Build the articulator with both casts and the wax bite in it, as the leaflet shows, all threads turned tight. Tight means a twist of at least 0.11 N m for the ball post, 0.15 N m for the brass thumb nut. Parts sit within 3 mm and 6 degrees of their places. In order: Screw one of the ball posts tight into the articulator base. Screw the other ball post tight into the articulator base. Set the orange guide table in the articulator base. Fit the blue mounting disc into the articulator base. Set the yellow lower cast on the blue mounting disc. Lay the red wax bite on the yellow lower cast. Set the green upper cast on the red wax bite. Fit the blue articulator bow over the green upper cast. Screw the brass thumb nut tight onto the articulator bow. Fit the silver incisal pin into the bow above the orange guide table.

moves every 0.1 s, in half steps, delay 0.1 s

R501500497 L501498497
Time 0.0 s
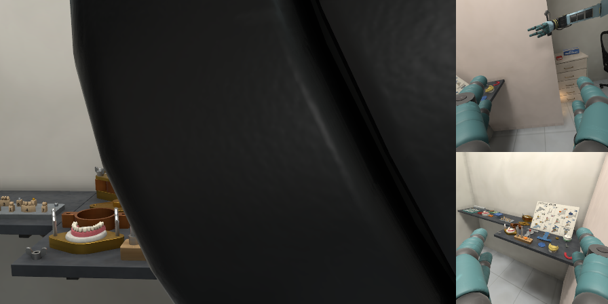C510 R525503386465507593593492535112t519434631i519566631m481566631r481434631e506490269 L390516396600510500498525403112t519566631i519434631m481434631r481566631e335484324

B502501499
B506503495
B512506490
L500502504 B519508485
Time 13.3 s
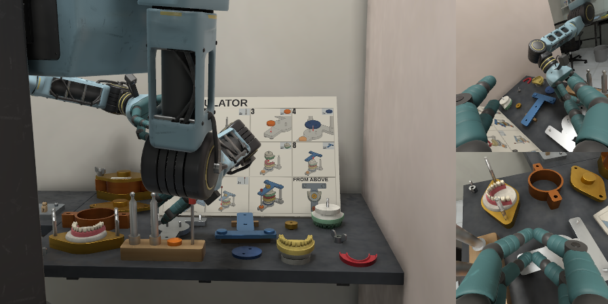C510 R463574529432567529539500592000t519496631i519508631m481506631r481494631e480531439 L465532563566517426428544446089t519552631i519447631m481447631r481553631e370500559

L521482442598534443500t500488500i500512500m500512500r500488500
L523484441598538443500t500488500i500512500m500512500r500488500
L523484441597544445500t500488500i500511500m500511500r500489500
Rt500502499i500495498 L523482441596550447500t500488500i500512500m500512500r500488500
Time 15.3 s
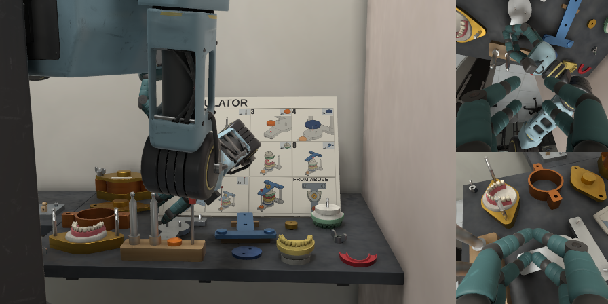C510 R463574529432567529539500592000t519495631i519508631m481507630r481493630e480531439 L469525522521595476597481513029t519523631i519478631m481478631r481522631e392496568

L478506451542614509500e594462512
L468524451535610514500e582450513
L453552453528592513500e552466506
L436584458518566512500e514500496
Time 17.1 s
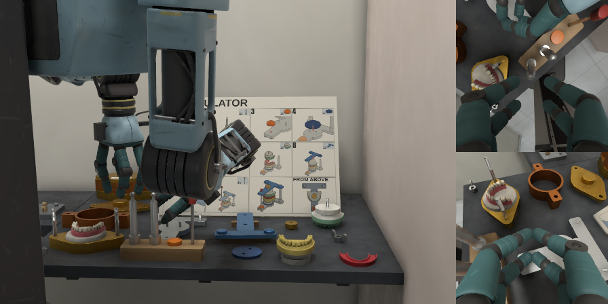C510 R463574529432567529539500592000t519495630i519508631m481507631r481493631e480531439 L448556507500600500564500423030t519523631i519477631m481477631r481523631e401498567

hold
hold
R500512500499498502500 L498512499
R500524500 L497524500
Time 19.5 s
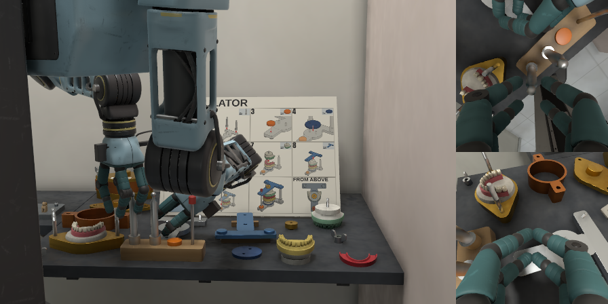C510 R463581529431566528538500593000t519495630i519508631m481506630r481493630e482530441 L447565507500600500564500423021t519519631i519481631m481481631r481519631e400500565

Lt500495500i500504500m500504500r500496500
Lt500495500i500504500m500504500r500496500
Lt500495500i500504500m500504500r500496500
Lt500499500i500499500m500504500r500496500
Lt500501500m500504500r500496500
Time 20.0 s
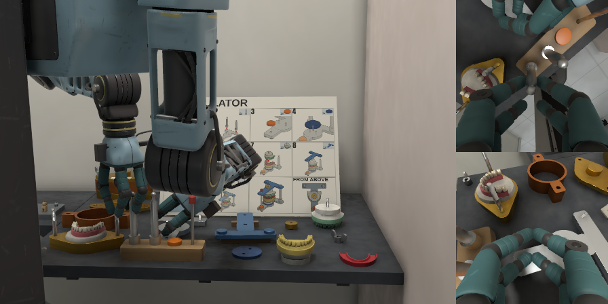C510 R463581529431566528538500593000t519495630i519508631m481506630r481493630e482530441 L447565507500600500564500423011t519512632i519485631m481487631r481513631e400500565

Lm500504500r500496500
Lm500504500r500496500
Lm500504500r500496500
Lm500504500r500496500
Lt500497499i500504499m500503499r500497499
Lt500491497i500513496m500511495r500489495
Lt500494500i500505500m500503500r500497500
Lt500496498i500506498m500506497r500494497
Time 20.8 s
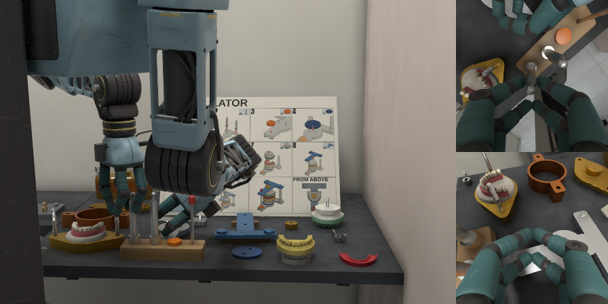C510 R463581529431566528538500593000t519495630i519508631m481506630r481493630e482530441 L447565507500600500564500423010t519512631i519485631m481494631r481506631e400500565

Lt500491496i500514494m500514493r500486493
Lt500486492i500523488m500522487r500478487
Li500522489
Rr500504499 Lt500489495i500519491m500518490r500482490
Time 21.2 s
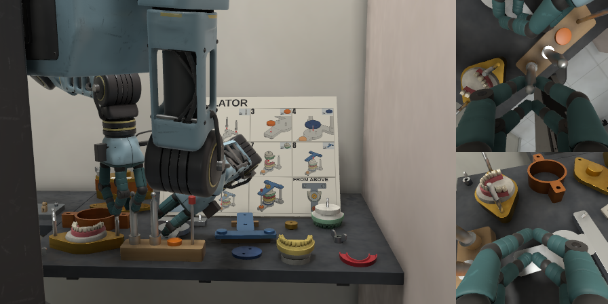C510 R463581529431566528538500593000t519495630i519508631m481506630r481493630e482530441 L447565507500600500564500423008t519510631i519486631m481495630r481505630e400500565

Lt500494497i500512495m500512494r500488494
Lt500495498i500510496m500510496r500490496
hold
hold
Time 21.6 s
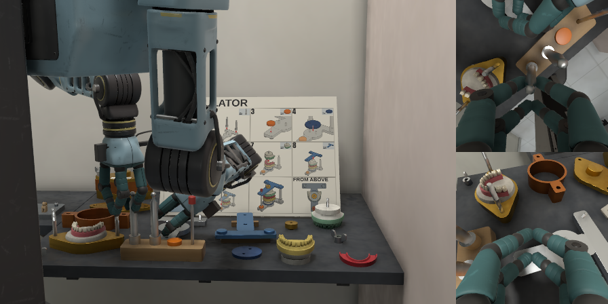C510 R463581529431566528538500593000t519495630i519508631m481507630r481493630e482530441 L447565507500600500564500423008t519511630i519486631m481494631r481506631e400500565

hold
Rm500496499
L502500501
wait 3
L501484498
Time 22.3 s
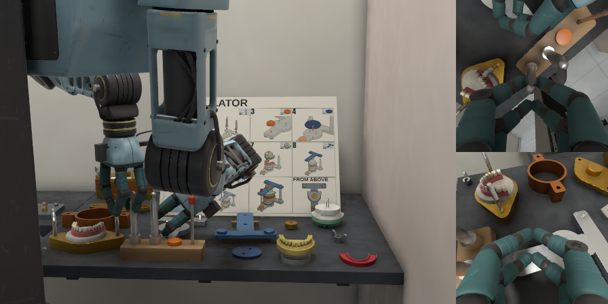C510 R463581529431566528538500593000t519495630i519508631m481506630r481493630e482530441 L448565507500600500564500423008t519511630i519486631m481494631r481506631e400500565

L501466498500498500500
L503450497500494500500
L505442491500482500500
L511436483500456500500t500492497i500512495m500513494r500487494
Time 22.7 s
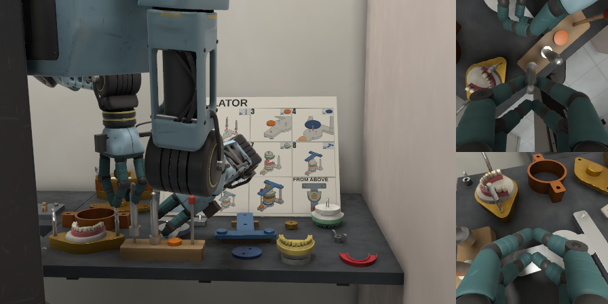C510 R463581529431566528538500593000t519495630i519508631m481506630r481493630e482530441 L448560507500600500565500424008t519511630i519486631m481494631r481506631e400499566

L517432473500428500500t500491497i500514494m500515493r500485493
L524430465500404500500t500489496i500517493m500517491r500483491e546524478
L526428462500390500500t500488495i500519491m500519489r500481489e568504486
L528430472500382500500t500487494i500521490m500521488r500479488e580466504
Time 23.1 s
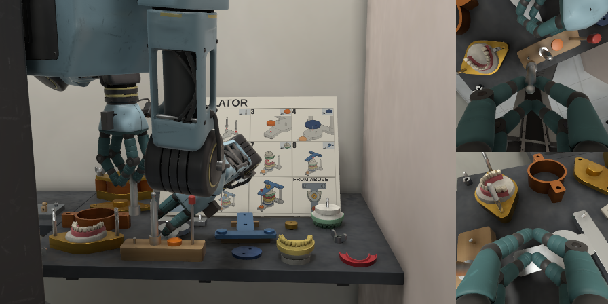C510 R463581529431566528538500593000t519495630i519508631m481506630r481493630e482530441 L450549503501600500590499456008t519510631i519486631m481495631r481505631e404501564

L527432489499376502500t500487494i500522489m500521487r500479487e574438517
L526440516499374502500e542430527
L524446540499374502500e506446528
L522456565500380500500
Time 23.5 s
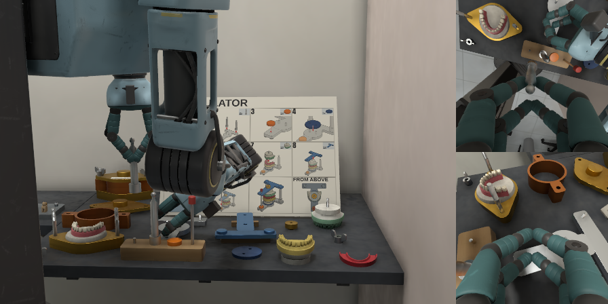C510 R463581529431566528538500593000t519495630i519508631m481506630r481493630e482530441 L455538502500600500597500524007t519510630i519487631m481495631r481505631e416494566

L521462579500384500500e450464529
L519466591500388500500e440460529
L519468593502388501500e444456527
L519468593502388501500
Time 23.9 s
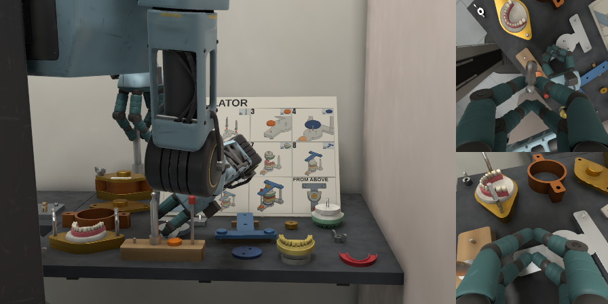C510 R463581529431566528538500593000t519495630i519508631m481506630r481493630e482530441 L458531515501600500562500579007t519510630i519487631m481495631r481505631e409488571

L519468593502388501500
L519468593500390500500
L519468596500390500500
L518468595500390500500
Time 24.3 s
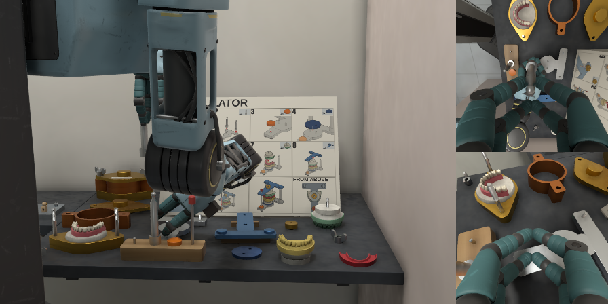C510 R463581529431566528538500593000t519495630i519508631m481506630r481493630e482530441 L461526530500600500502500600007t519510630i519487631m481495631r481505631e401483574

L521470595502390501500
L528488592502392501500
L536512589502400501500
L547556575503420500500
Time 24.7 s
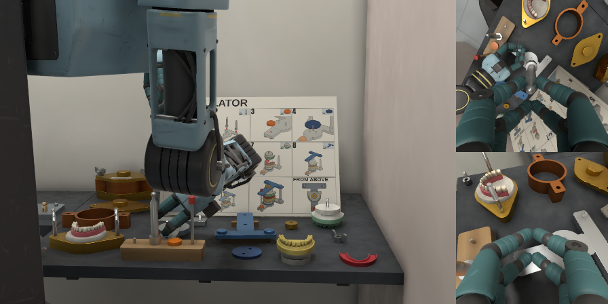C510 R463581529431566528538500593000t519495630i519508631m481506630r481493630e482530441 L465522546500600499443500582007t519510630i519487631m481495631r481505631e396480574

L557594557503446500500
L562626538503470500500
L565642522501488498500
L561644514
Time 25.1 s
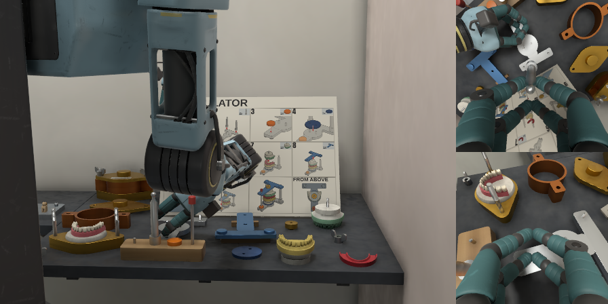C510 R463581529431566528538500593000t519495630i519508631m481506630r481493630e482530441 L474537556499600499420500561007t519510630i519487630m481495631r481505631e399485573

L558638509
Rr500504499 L543616507
R501510496 L529590503
L516554500
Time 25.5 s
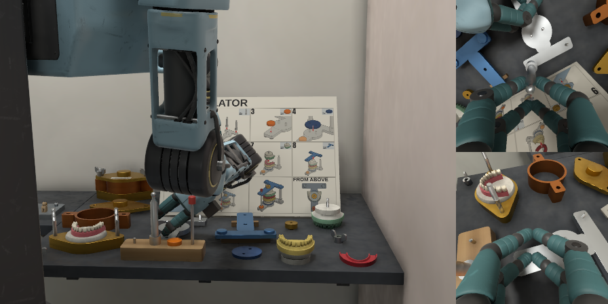C510 R463581529431566528538500593000t519495630i519508631m481506630r481493630e482530441 L483558558499600499420500560007t519510630i519487630m481495631r481505631e407493569

hold
hold
L501502496t500491497i500516493m500515492r500485492
R501512496 Lt500495498i500510496m500510495r500490495
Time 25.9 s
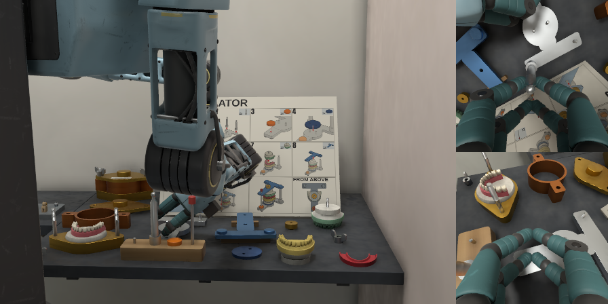C510 R463581529431566528538500593000t519495630i519508631m481506630r481493630e482530441 L484563558500600500420500560007t519510630i519487630m481495631r481505631e409496567

hold
hold
L500502500
L500504500503500500500
L499508502
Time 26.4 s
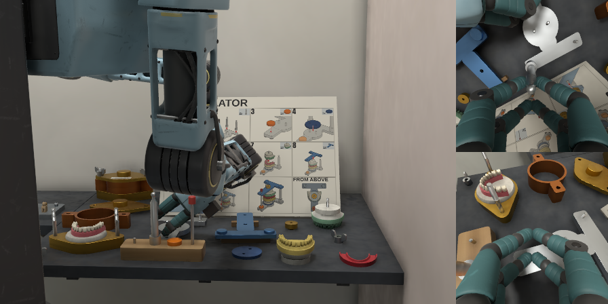C510 R463581529431566528538500593000t519495630i519508631m481506630r481493630e482530441 L484564558500600500420500561008t519511631i519487631m481494631r481506631e409496567

L500510500
L500512500
L500512500
L500510500
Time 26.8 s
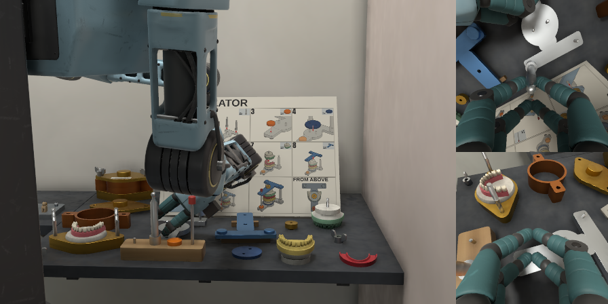C510 R463581529431566528538500593000t519495630i519508631m481506630r481493630e482530441 L484565558500600501420499561008t519511631i519487631m481494631r481506631e409497566

L500508500
L501506498
hold
L500498497t500493497i500511495m500512494r500488494
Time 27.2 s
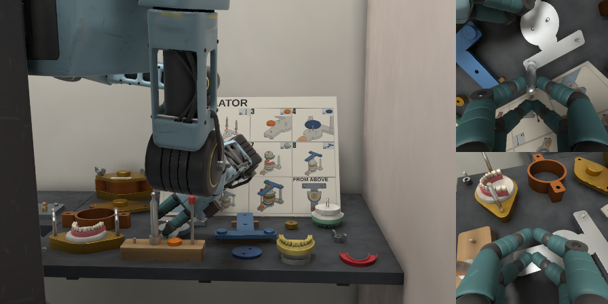C510 R463581529431566528538500593000t519495630i519508631m481506630r481493630e482530441 L484567559500600501420499560008t518511631i519487631m481494631r481506631e409497566

Lt500492497i500512495
Rm500497499
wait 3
L502498494500524500500t500491497i500514494m500515493r500485493
L506498489500552500500t500489495i500516492m500517491r500483491
L510498485500590500500t500488495i500519491m500519490r500481490
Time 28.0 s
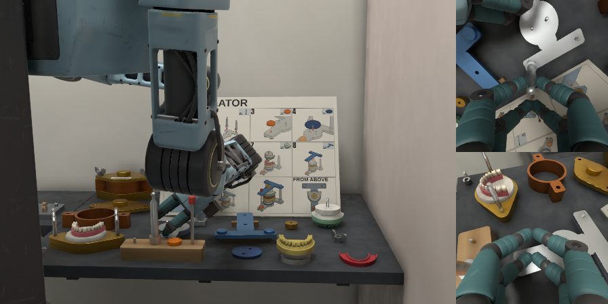C510 R463581529431566528538500593000t519495630i519508631m481506630r481493630e482530441 L484567559500600501424499565008t518511631i519487630m481494631r481506631e409497566

L511498478500616500500t500487494i500521490m500521488r500479488
L509498474500634500500t500486493i500521489
L506498471500640500500m500521487r500479487
L501500470499642502500
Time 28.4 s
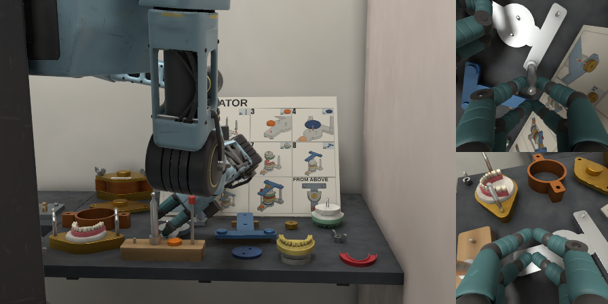C510 R463581529431566528538500593000t519495630i519508631m481506630r481493630e482530441 L486567556501600501477499597007t518511631i519487630m481495631r481505631e411495567

L496498471499644502500
L490498471500644500500
R500510497 L485498475500644500500
L481498479500644500500
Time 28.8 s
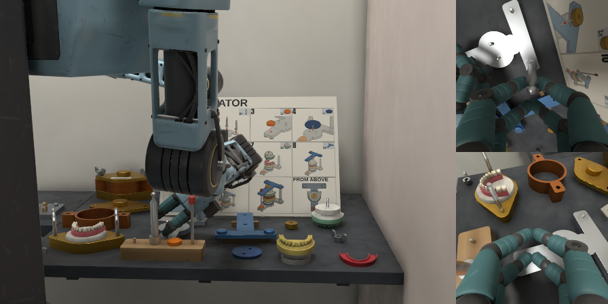C510 R463581529431566528538500593000t519495630i519508631m481506630r481493630e482530441 L485567552502600500555499584007t518511630i519488630m481495631r481505631e413492568

Rr500503499 L478498482500644500500e498474512
L476498488500642500500
L475498492500642500500
L474498497502642501500
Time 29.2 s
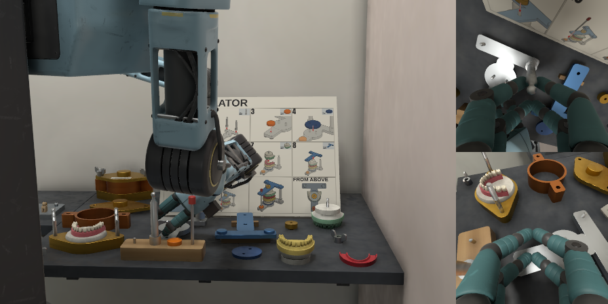C510 R463581529431566528538500593000t519495630i519508631m481506630r481493630e482530441 L482567549501600499598499518007t518511630i519487630m481495631r481505631e412489570

L475498502502642501500
R501512496 L475498508502642501500
L477498512500642500500
L482498516499642502500
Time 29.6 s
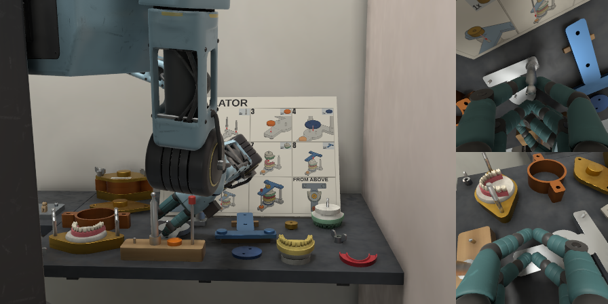C510 R463581529431566528538500593000t519495630i519508631m481506630r481493630e482530441 L478567550500600499581499441007t518511630i519487630m481495631r481505631e410485571

L486498520500642500500
L491498521500642500500
L497498523500642500500
L502498523500642500500e509478505
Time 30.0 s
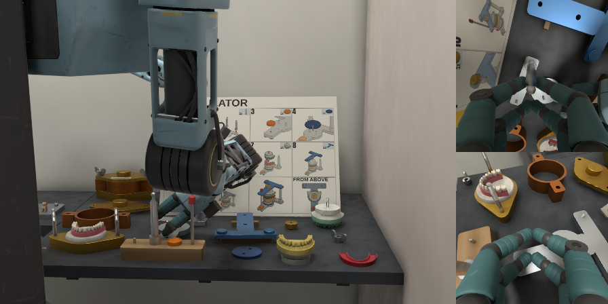C510 R463581529431566528538500593000t519495630i519508631m481506629r481493630e482530441 L475567553499600499514499401007t518510630i519487630m481495631r481505631e409482573

L507498524500642500500e516480503
L512498520500642500500e517482501
L516498518500642500500t500488495i499522490e518484500
L520498514501644498500e523488498
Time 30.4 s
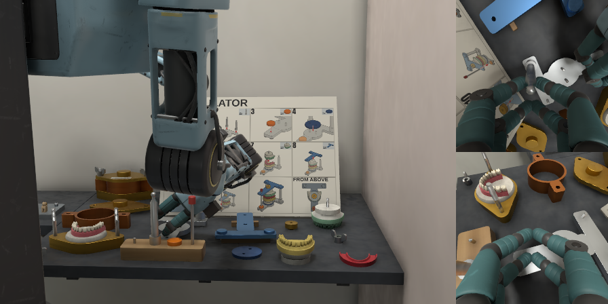C510 R463581529431566528538500593000t519495630i519508631m481506629r481493630e482530441 L476567557499600500438499421007t518510630i519487630m481495631r481505631e410478573

L521498509501640498500e523488498
L519498505500620500500
R499510494 L514498501500592500500
L510498498500556500500
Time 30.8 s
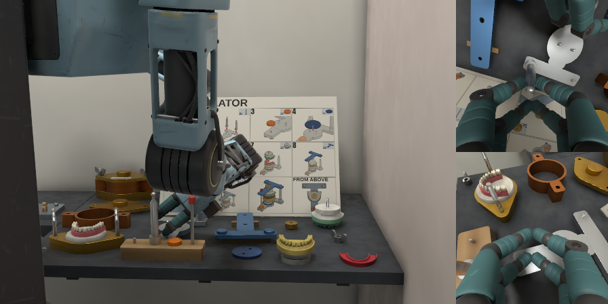C510 R463581529431566528538500593000t519495630i519508631m481506629r481493630e482530441 L480567560499600501401500484007t518510630i519487630m481495631r481505631e414476573

L505500497500528500500
Li499522489
hold
hold
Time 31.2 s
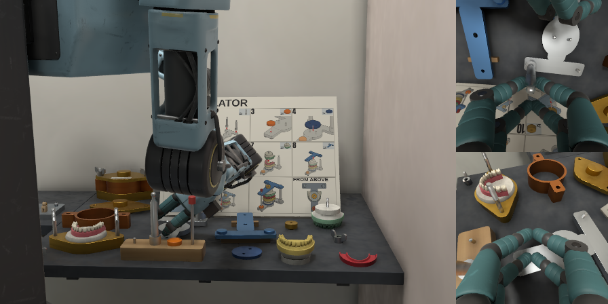C510 R463581529431566528538500593000t519495630i519508631m481506629r481493630e482530441 L481567560500600501400500503007t518510630i519487630m481495631r481505631e415476573

R500510497
R500512497 Lt500494497i499512495m500511494r500489494
Lt499500500i500499500m500499500r500499500
Lt500502500i500498500m500498500r500502500
Lt500504500i500496500m500496500r500504500
Lt501506500i500495500m500491500r500510500
Lt501506500i500494500
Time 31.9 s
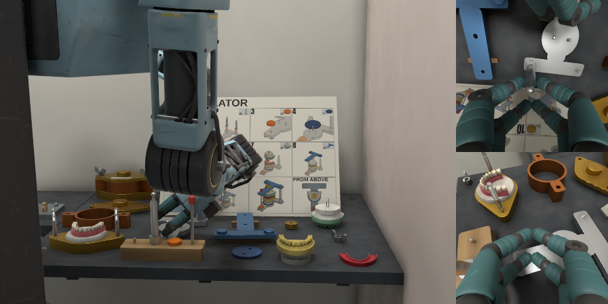C510 R463581529431566528538500593000t519495630i519508631m481506629r481493630e482530441 L481567559500600501400500502012t518512630i519484631m481492631r481507631e415476573

Rm500498499 Lt500503500i500497500m500493500
Li500502500r500504500
L497498500500488500500
L493498499500464500500m500499500
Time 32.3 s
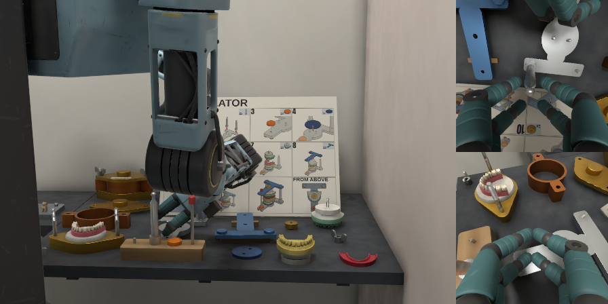C510 R463581529431566528538500593000t519495630i519508631m481506629r481493629e482530441 L481567559500600501400499502021t518517630i519480631m481484631r481516631e415476573

Rm500498500 L487500497500430500500
L482500493500394500500
L482500488500370500500
L481500485500358500500
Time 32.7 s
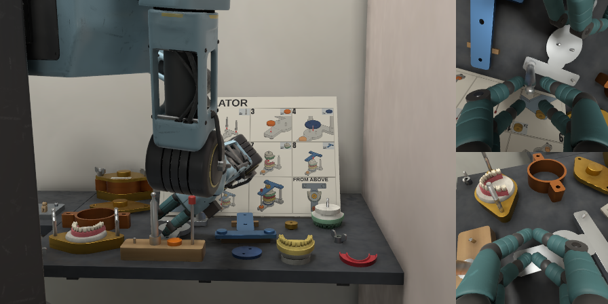C510 R464581529431566528538500593000t519495630i519508631m481506629r481493629e482530441 L479567559499600501404500471018t518517630i519483631m481483631r481517631e413477573

L486500483500354500500
L487500479498354499500
L493500476501352498500e490510500
L495500475501352498500
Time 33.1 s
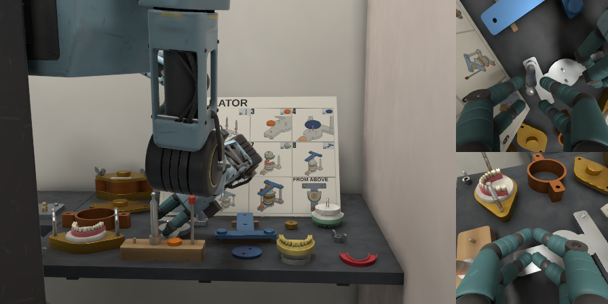C510 R464581529431566528538500593000t519495630i519508631m481506629r481493629e482530441 L476567557499600500456500410018t518517630i519483631m481483631r481517631e410479573

L502500476501352498500
L508500475500352500500
L512500476500352500500
L515500479500352500500
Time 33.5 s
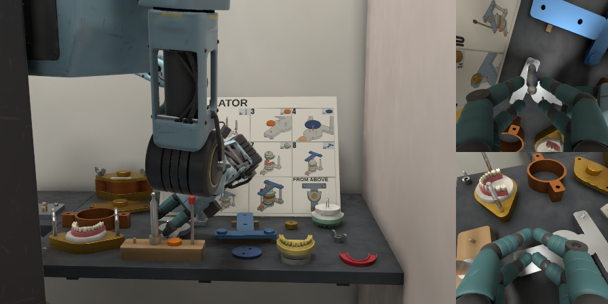C510 R464581529431567528538500593000t519495630i519508631m481506629r481493629e482530441 L476567553500600500537500407018t518517630i519483631m481483631r481517631e409482573

L518500484500354500500
L522500489501354498500
L524500493500354500500
L523500498500352500500
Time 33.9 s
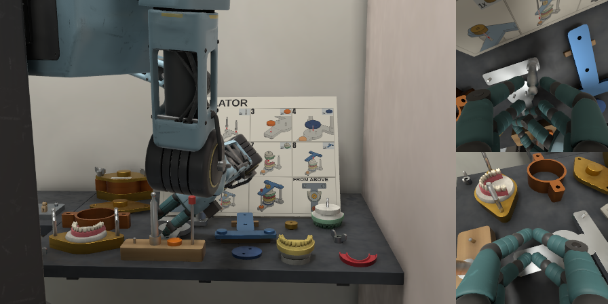C510 R464581529431567528538500593000t519495630i519508631m481506629r481493629e482530441 L479567550500600500594500465018t518517630i519483631m481483631r481517631e411486571

L523500503500352500500e512518489
L521500507500352500500
L518500512500352500500
L516500516500352500500
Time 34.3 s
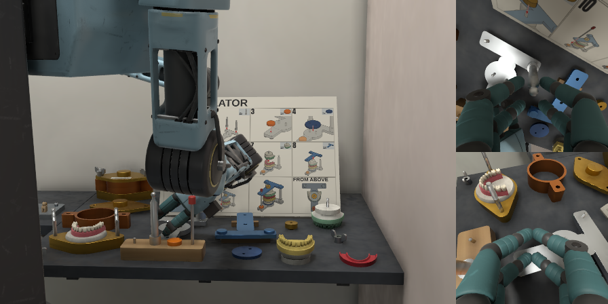C510 R464581529431566528538500593000t519495630i519508631m481506629r481493629e482530441 L483567550500600500589500546018t518517630i519483631m481483631r481517631e412489569

L512500517502354501500
L508500519502354501500
L502500523500354500500
L498500524500352500500
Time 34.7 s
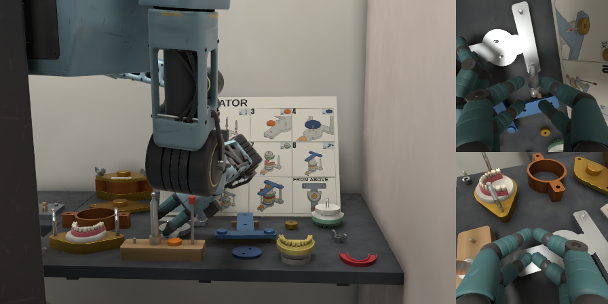C510 R464581529431566528538500593000t519495630i519508631m481506629r481493629e482530441 L485567553500600500525500597018t518517630i519483631m481483631r481517631e413493567

L492500522500352500500
L489498520500352500500
L487500515500366500500e483512499
L488500511500390500500e486508499
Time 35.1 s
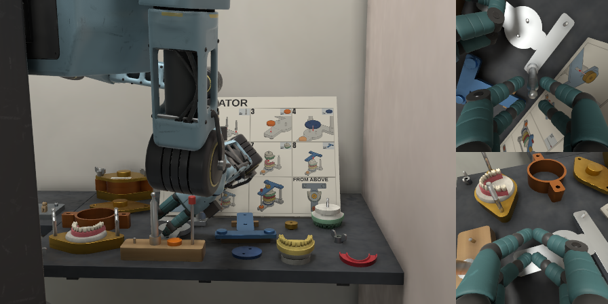C510 R464581529431566528538500593000t519495630i519508631m481506629r481493629e482530441 L484567557500600500436500577018t518517630i519483631m481483631r481517631e409497566

L491500508502424501500
L495500503502458501500
L497500500
hold
